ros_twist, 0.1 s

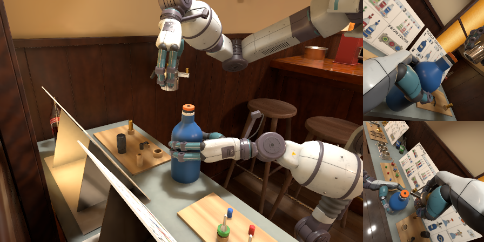R 610 -308 320, 2 -2 -100, 54 84 0, 43, tips 22 24 153, 30 88 155, 6 87 154. L 572 -254 128, 46 -87 -17, -88 -47 0, 88, tips 23 -6 153, 31 -113 155, 7 -114 154. Base. Camera 845 367 498, -35 -85 -40, -93 36 3

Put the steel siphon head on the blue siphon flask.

right_twist: {linear: {x: -0.112, y: 0.161, z: -0.042}, angular: {x: -0.02, y: -0.02, z: 0.33}}
right_gripper: {position: 0.028}
right_thumb: {thumb_x: 0.000, thumb_y: 0.000, thumb_z: 0.000}
right_index: {index_x: 0.000, index_y: 0.000, index_z: 0.000}
right_middle: {middle_x: 0.000, middle_y: 0.000, middle_z: 0.000}
left_twist: {linear: {x: 0.000, y: 0.000, z: 0.000}, angular: {x: 0.00, y: 0.00, z: 0.00}}
left_gripper: {position: 0.073}
left_thumb: {thumb_x: 0.000, thumb_y: 0.000, thumb_z: 0.000}
left_index: {index_x: 0.000, index_y: 0.000, index_z: 0.000}
left_middle: {middle_x: 0.000, middle_y: 0.000, middle_z: 0.000}
cmd_vel: {linear: {x: 0.000, y: 0.000}, angular: {z: 0.00}}
